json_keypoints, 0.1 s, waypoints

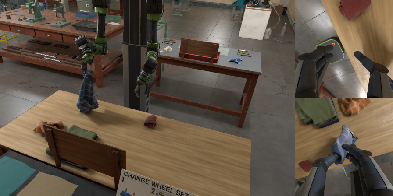R 570 -79 1118, 32 0 -95, -27 -96 -9, 0, tips 0 -8 145, 12 3 147, -12 3 147. L 416 275 973, 0 0 -100, 87 -50 0, 52, tips 0 35 145, 12 -34 146, -12 -35 146. Base. Camera 1743 806 1832, -80 -29 -53, -36 93 3
{"right": {"points": [531.8, -78.6, 1231.9, 572.6, -69.3, 1119.0, 567.1, -88.4, 1117.2], "thumb": [0.0, -7.7, 145.0], "index": [11.5, 2.9, 146.7], "middle": [-11.5, 3.1, 147.2]}, "left": {"points": [416.6, 274.9, 1092.9, 447.7, 256.7, 972.9, 384.9, 292.5, 973.0], "thumb": [0.0, 34.9, 145.4], "index": [11.5, -34.2, 146.4], "middle": [-11.5, -34.6, 146.2]}, "base": [0.0, 0.0, 0.000]}

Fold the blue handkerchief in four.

{"right": {"points": [540.5, -77.7, 1257.8, 576.5, -68.2, 1143.3, 571.2, -87.4, 1141.8], "thumb": [0.0, 21.3, 126.5], "index": [11.5, -20.5, 133.4], "middle": [-11.5, -21.4, 132.8]}, "left": {"points": [416.8, 274.2, 1092.8, 447.8, 256.4, 972.7, 385.4, 292.6, 972.9], "thumb": [0.0, 34.8, 145.6], "index": [11.5, -35.1, 146.2], "middle": [-11.5, -35.1, 146.2]}, "base": [-0.5, 0.0, 0.000]}
